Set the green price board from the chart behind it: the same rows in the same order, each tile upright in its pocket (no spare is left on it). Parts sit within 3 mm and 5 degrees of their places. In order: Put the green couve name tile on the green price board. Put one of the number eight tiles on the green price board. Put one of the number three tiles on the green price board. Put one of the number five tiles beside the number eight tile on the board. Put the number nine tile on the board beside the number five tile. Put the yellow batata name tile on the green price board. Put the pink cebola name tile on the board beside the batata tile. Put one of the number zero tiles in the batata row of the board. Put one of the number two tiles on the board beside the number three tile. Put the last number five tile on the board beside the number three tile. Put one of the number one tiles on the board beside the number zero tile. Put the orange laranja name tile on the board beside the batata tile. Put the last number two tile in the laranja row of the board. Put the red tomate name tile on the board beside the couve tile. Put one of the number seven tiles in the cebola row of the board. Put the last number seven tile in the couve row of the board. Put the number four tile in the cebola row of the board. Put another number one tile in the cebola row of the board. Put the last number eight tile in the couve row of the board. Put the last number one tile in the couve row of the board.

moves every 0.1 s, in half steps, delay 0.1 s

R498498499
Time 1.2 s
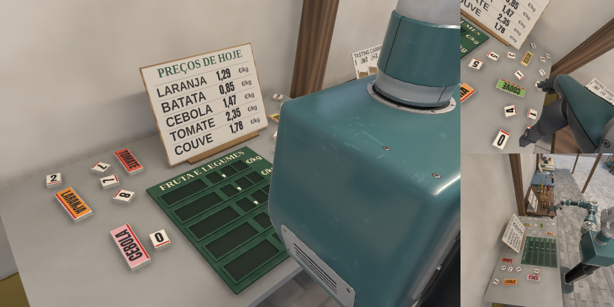C535 R616607468501600499443501582096t515488623i521606624m504606625r487607622l472604602e655544373

hold
Ri501500500r500489501l500498501
Ri502500500m501500500r500458494l502476507
Rm502500500r502436467l506446496
Rm502500500r503447447l507438468
Ri501500500r502475452l504460454
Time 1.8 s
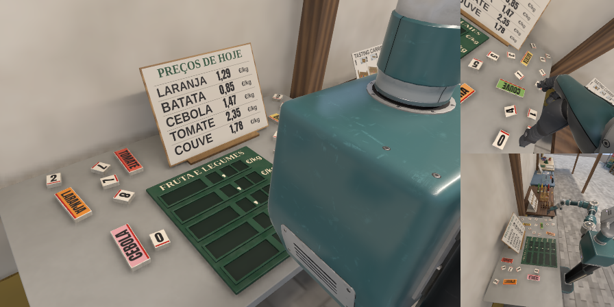C535 R616607469501600499443501582096t515488623i523605624m505606625r488552605l476565606e655544373

hold
Rl501500483
Rr500500498l501500495
R499504496l501500497
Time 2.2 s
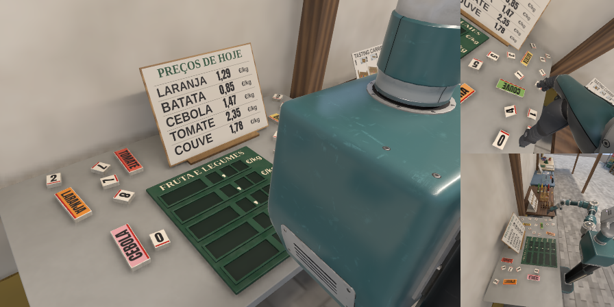C535 R616607469501600499443501582096t515488623i524605624m506606625r490540567l478539562e655544373

R499518496e500518500
R499534496e499538502
R498548499l500500499e499552504
R498552499e499548504
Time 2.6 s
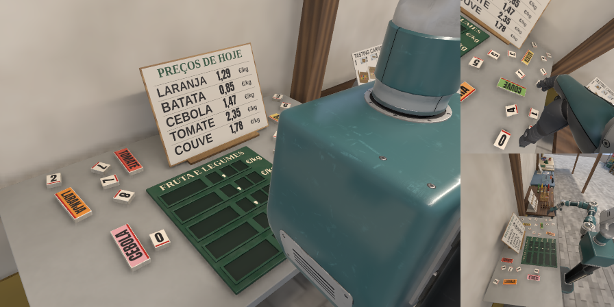C535 R616612468501600499443501582096t515488623i524605624m506606625r490540567l479539560e655550373

R498548499e499542504
R499538496e499538502
R498538499e499542502
R498536499e500546500
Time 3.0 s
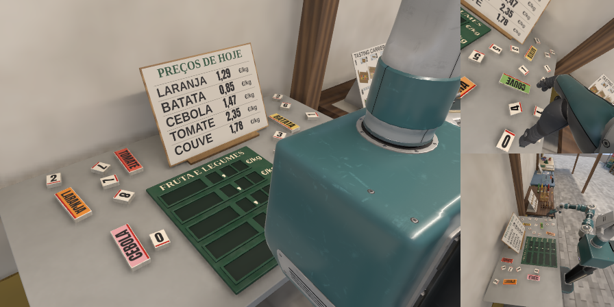C535 R616622468501600499443501582096t515488623i524605624m506606625r490540567l478539560e655558373

R498524499e500542500
hold
hold
hold
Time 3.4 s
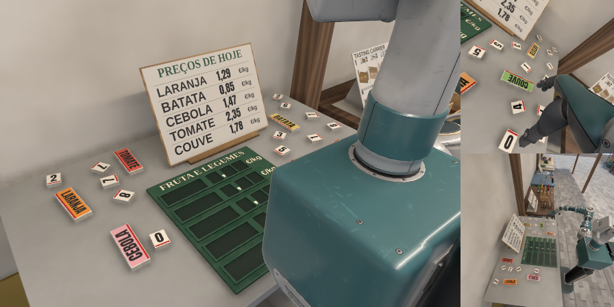C535 R616626468501600499443501582096t515488623i524605624m506606625r490540567l478539560e655563373

hold
hold
R494502502t500505501i500492501m500495500
R491508505502498501500t500510501i500486501m500489500
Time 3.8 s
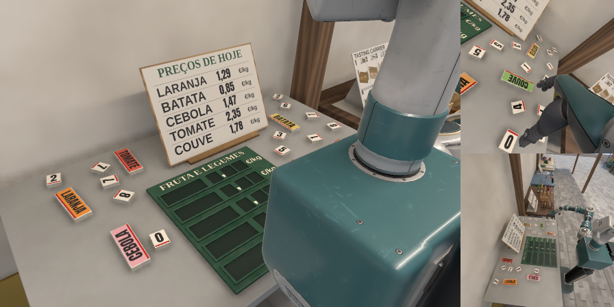C535 R616626469501600499443501582096t515489623i524604625m506605625r490540567l478539560e655563373

R482516510502496501500t500511501i500486501m500488500
R475524516500494500500t500513500i500489500m500488500
R465532523500492500500t500512500i500489500m500488500
R458540527500490500500t500512500i500496500m500488500
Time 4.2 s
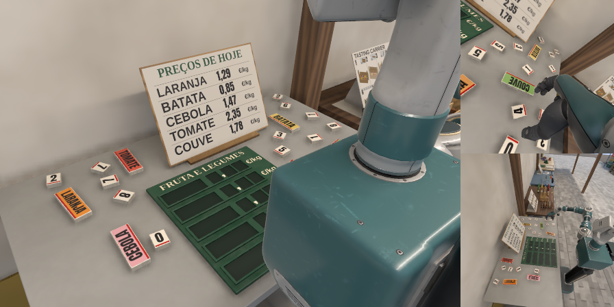C535 R612631472500600500440500580069t515504624i524587626m506590625r490540567l478539560e653565378

R455544530500490500500t500507500i500496500m500495500
R453544533500490500500t500505500i500497500m500495500
R455544530500490500500t500503500m500499500r500500499
R455542530502490499500t500501500i500499500m500498500
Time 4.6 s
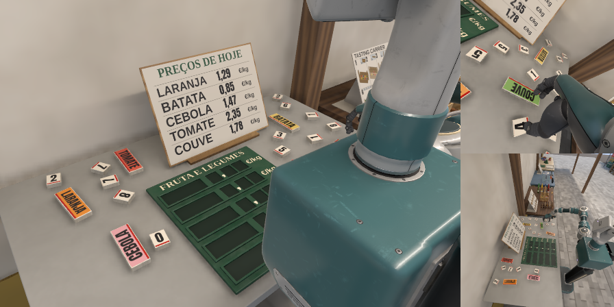C535 R603640479499600499434500575055t515512624i524582626m506582625r490540566l478539560e649568389

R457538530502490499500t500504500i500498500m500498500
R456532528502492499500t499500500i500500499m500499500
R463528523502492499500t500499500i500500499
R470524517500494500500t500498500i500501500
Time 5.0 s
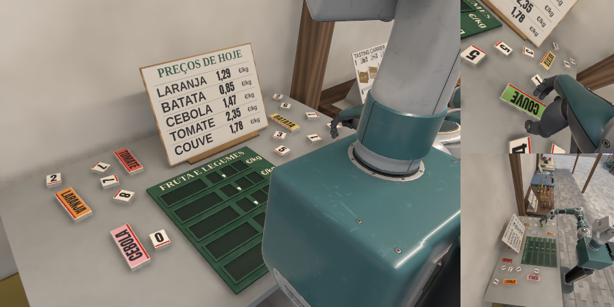C535 R594648485500600500429500571053t515513624i524581625m506581625r490540566l478539560e643571399

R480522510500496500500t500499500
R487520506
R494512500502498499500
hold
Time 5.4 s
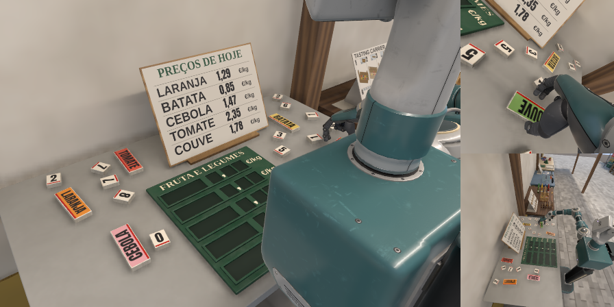C535 R591652488500600500428500569054t515512624i524582625m506581625r490540566l478539560e640572403

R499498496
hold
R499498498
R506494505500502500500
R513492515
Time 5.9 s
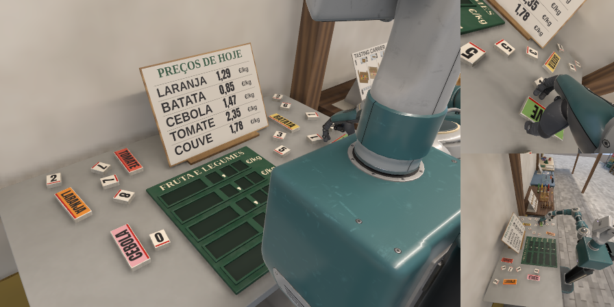C535 R592652488500600500427500569054t515512624i524582625m506581625r490540566l478539560e640572403

R526492530500506500500
R535496542500508500500
R532500536500506500500
R521504523500504500500
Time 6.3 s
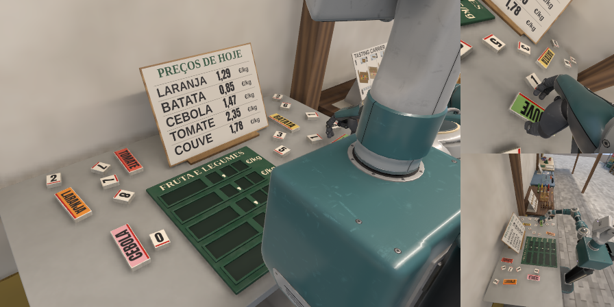C535 R597652495500600500430500572054t515512624i524582625m506581625r490540566l478539560e637574406

R511502507
hold
hold
hold
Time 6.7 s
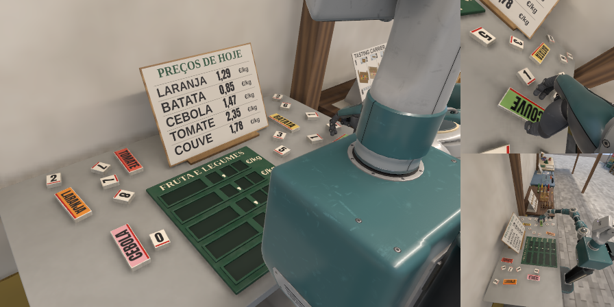C535 R600652497500600500431500573054t515512624i524582625m506581625r490540566l478539560e636574407

hold
hold
hold
R498496494
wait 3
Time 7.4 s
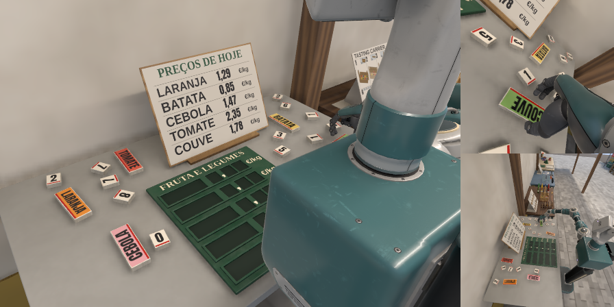C535 R600652497500600500431500573054t515512624i524582625m506581625r490540566l478539560e637574407

R497506497
R497514497500498500500
R499522496
R499524498t500503500i500497500m500497500
R499522496t500505500i500495500m500495500
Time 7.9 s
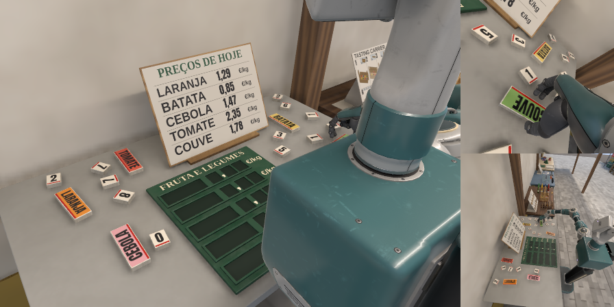C535 R599656497500600499431500572054t515512624i524582625m506581625r490540566l478539560e635575408

R497514497t500505500i500495500e492500507
Rt500504500i500495500m500495500e492498509
Rt500504500i500495500m500496500
Rt500499500i500499500m500499500
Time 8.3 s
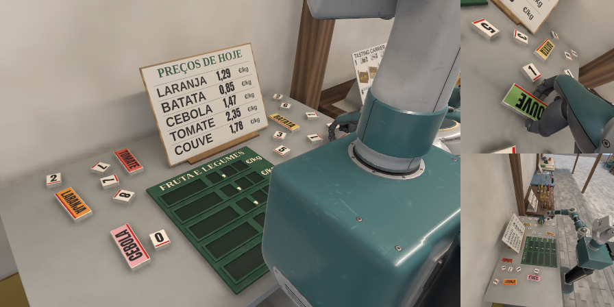C535 R599659497500600499431500572045t515517624i524576625m506576626r490540566l478539560e634575409

R499498496t500505499i500498499m500498499
R499494496t501511498i500496499m500496498r500500497l501500497
R501476496t501515497i499494499m500494498
R499454496t501514498r500500497
R492450488502494499500t501514498i499493499m500493499r500500497l501501497
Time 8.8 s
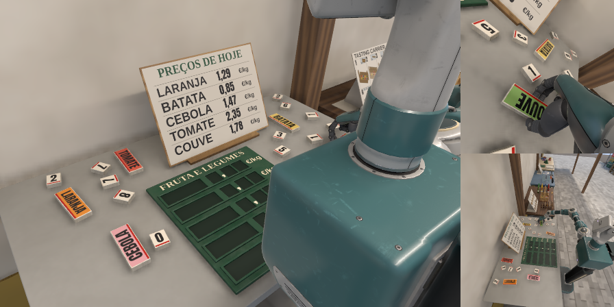C535 R599656497500600500431500572042t515518624i524575625m506575625r490540563l479539557e636574408

R484458475500484500500i500492499
R472472454500470500500r500500497
R458482435500458500500r500501497l500500498
R440490411500442500500
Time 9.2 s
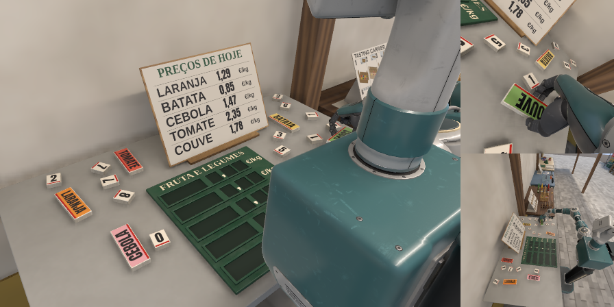C535 R595649491500600500421500561041t515518624i524575625m506575625r490540560l479540554e639572404

R429496396500430500500i499493499m500493498r500501497l500500498
R424498385500422500500
R421498382500418500500
R420500380498418501500r500501499l500501499
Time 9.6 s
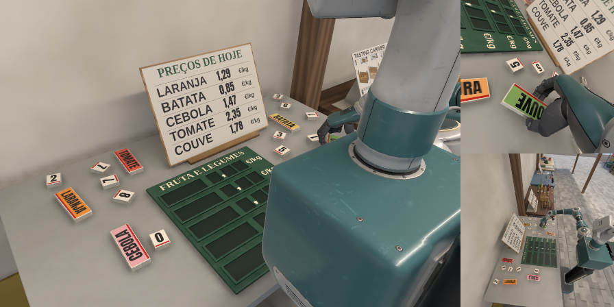C535 R581648470500600501401500515041t515518624i524575625m506575625r490541557l479540552e641571402

R421500382498418501500
R421500382498418499500
R418500380499418498500r499501499l500501499
R418500380500418500500
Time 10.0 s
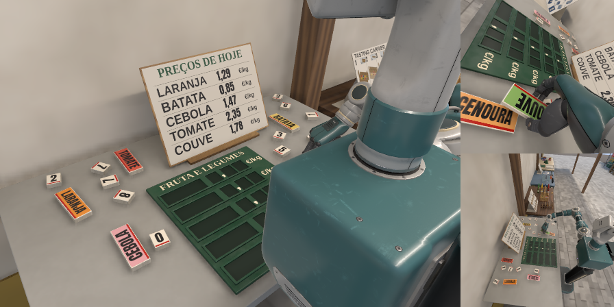C535 R565648446500600500409501458041t515518624i524575625m506575625r490541557l478541551e638573406

R420498380498418501500e457512546
R420500380498418499500e442512557
R421498382500418500500
R421500382500418500500
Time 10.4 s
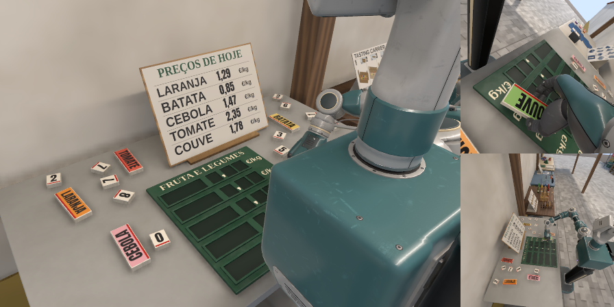C535 R549648422500600500447500415041t515518624i524575625m506575625r490542556l478542551e627576416

R421498382500420500500
R421500382499420498500e372526567
R421498382499420498500e354522562
R423500383500422500500e337524548
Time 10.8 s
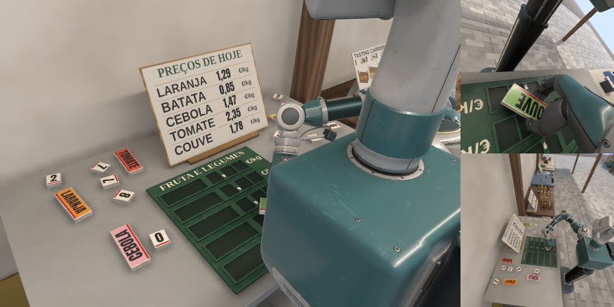C535 R533648398500600500503500400041t515518624i524575625m506575625r490542556l478542551e601581430

R427502388498426501500e332526531
R437504402498434501500e343524513
R449506421500446500500
R467508445500464500500
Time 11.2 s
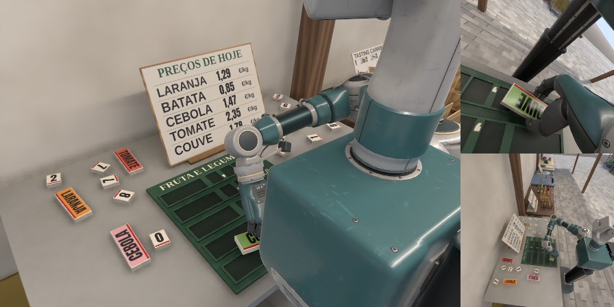C535 R518649377500600500551500414041t515518624i524575625m506575625r490542556l478542551e568586434

R480510466500480500500
R491508484500490500500
hold
R499500496499500502500
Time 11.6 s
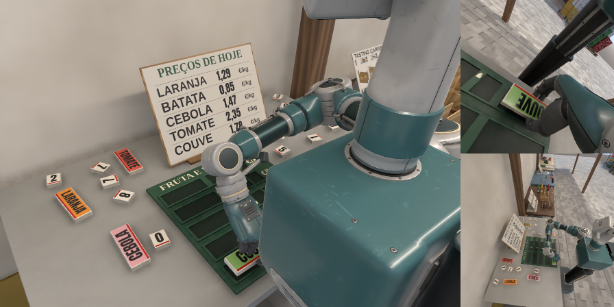C535 R515650372501600500563500423041t515518624i524575625m506575625r490542556l478542551e560588433

hold
hold
R498504499
R498508499
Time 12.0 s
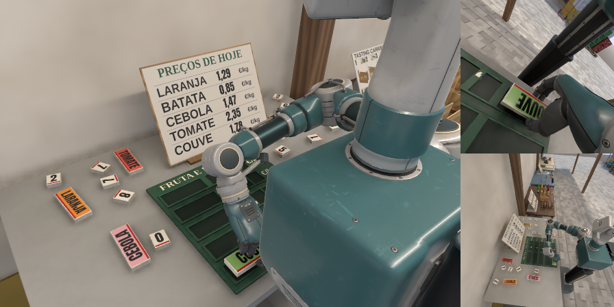C535 R515650371499600499563500422041t515518624i524575625m506575625r490542556l478542551e561588433

R498514499
R499516498502500499500t500511499i499495500m500495499r500501500
R499514498t500504500i500498500m500498500
R499510498t500499500i500501500m500501500r500499500
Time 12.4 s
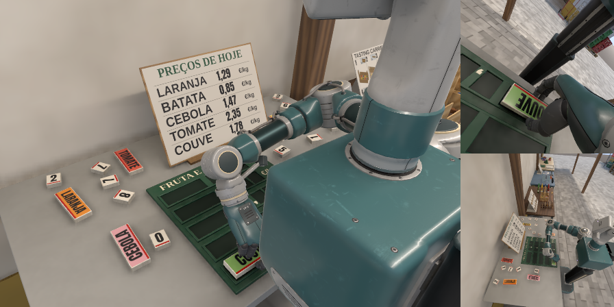C535 R514653372500600500563500422042t515518624i524575626m506575625r490542556l478542551e561590432

Rt500499500i500501500m500501500r500499500
Rt500498500i500502500m500502500
Rt500498500i500503500m500502500
Rt500496500i500504500m500504500
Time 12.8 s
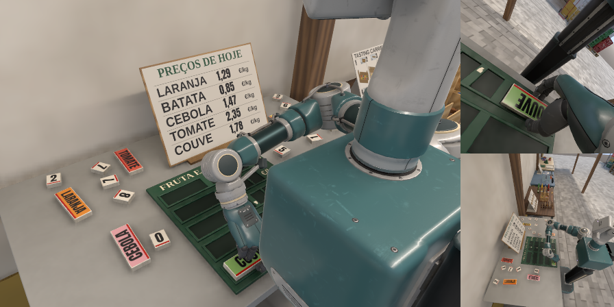C535 R514654372500600500563500422046t515516625i524577626m506577626r490541556l478542551e561590432

Rm500504500r500499502l500499501
Rt500498500r500499504l501498505
Rl500499504
R499486496i500501500r500500506l501498504
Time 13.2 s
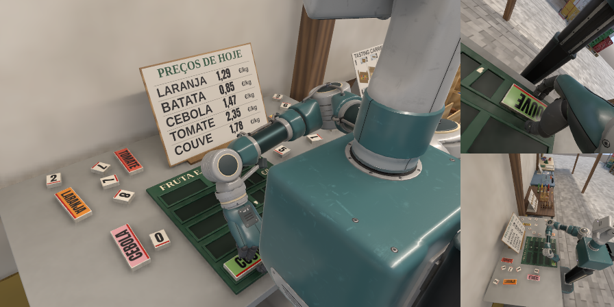C535 R514654372500600500563500422053t515513625i524580626m506581626r490540559l478540553e561590432

R499472498500502500500r500500505l501499504
R492468502500508500500l501499504
R481474508500516500500r500500502
R464482519500528500500r500500502e505488503
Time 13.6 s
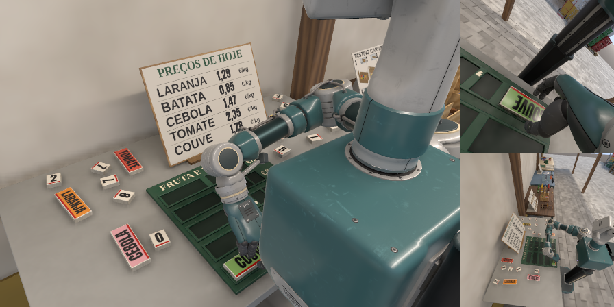C535 R513649372500600500560500420053t515513624i524581626m506581626r490540564l479539558e562587433

R446490529500542500500l500500501e507488504
R428494540500560500500e511494503
R414498548500572500500e509498502
R406498555500578500500
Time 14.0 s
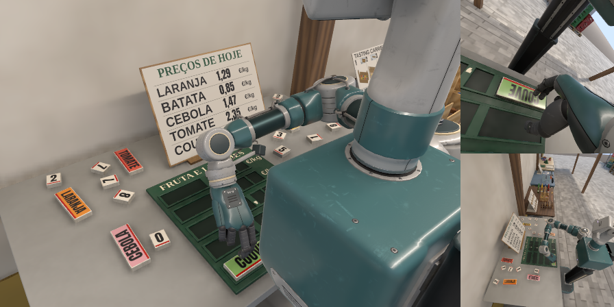C535 R501647380500600500530500404053t515513624i524581626m506581626r490540566l478539559e563586433

R401500554501582502500
R401500554501582502500
R401498554501582502500e489498499
R401498554501582502500e487492500
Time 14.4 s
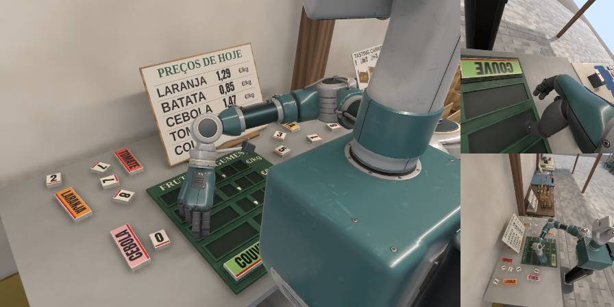C535 R481648392501600500473500404053t515513624i524581626m506581626r490540566l478539559e561586433

R399498555501582502500e477488499
R400500557501582502500e472484498
R400498557501584504500
R401498554501584504500
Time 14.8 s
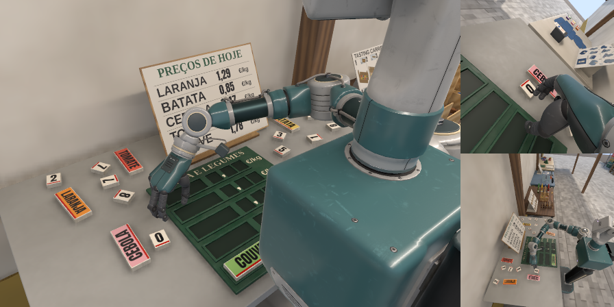C535 R461648404501600499424500435053t515513624i524581626m506581626r490540566l478539559e555583433

R401498552502582501500
R403500552502580501500
R404502549502576501500e424476475
R419508543501568504500e431486472
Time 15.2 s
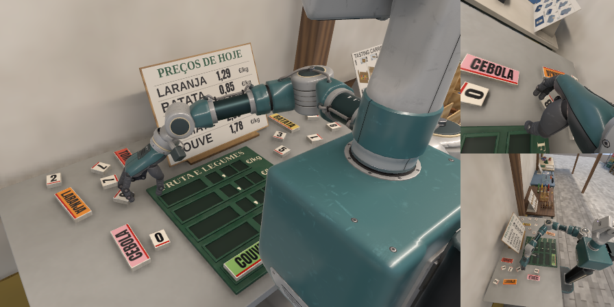C535 R441648416501600499401501487053t515513624i524581626m506581626r490540566l478539559e541578429

R435512534503554503500
R457518523502538501500
R472520512502524499500
R487514504
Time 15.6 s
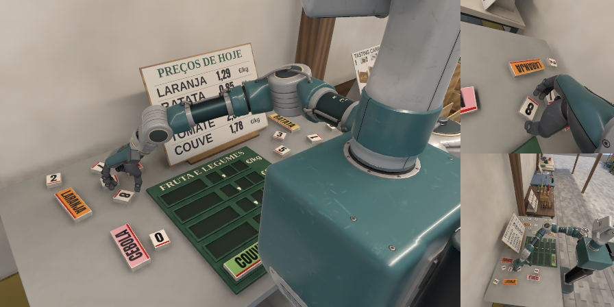C535 R429651423500600499402500522053t515513624i524581626m506581626r490540566l478539559e532579424

hold
hold
hold
hold
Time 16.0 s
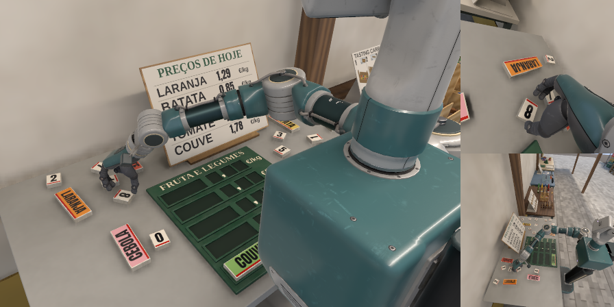C535 R428652423500600500403500525053t515513624i524581626m506581626r490540566l478539559e531579424

R501508498500502500500
R501518498500504500500
R501526498
R499528498t500503500i500497500m500497500
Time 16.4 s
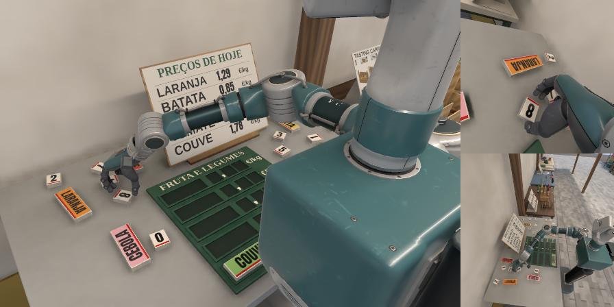C535 R428655424500600500403500526053t515513624i524581626m506581626r490540566l478539559e531581423

R501526498t500505500i500495500m500494500
R501516498
R499506496t500505500i500494500m500495500
R499502496t500504500
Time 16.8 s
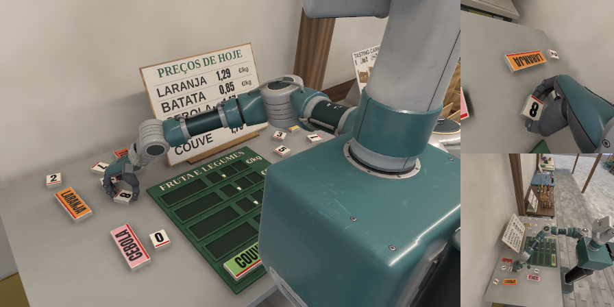C535 R428659424500600500403500526044t515516625i524576626m506576626r490540566l478539559e530584423

Rt500504499i500498499m500498499
Rt501510498i499496499m500496498r500500497l501501498
R501498496t501515498i499494499m500493498
R501478496t501514498r500500497l501501497
R501456498t501514498i500492499m500492499r500500497l501500497e504472507
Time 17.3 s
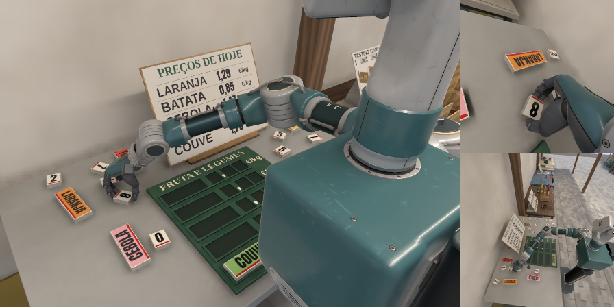C535 R428658423500600500403500526042t515518624i523575625m506575625r490540563l479540557e531583423

R508450500501494502500e514468512
R519460501500484500500r500500497l500500498
R535474504500470500500i499493499r500500497l500500498
R550484506502458499500t501513498m499493498l500500498
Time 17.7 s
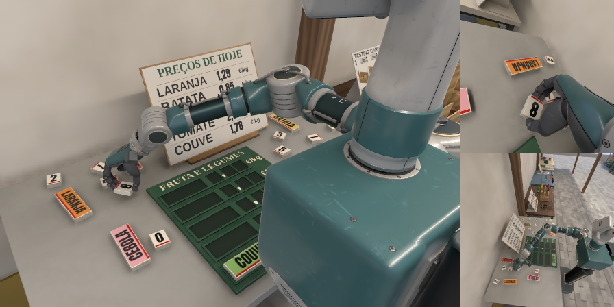C535 R432649424500600500401500515041t515518624i524574625m507574626r490540560l479540554e535578426

R566492512502444499500t501512498i499494499r500501497l500501498
R577498513499434498500t501511498m499494498l500501498
R588502514499424498500m500494498
R591500512499420498500t500512498r500501499l500501499
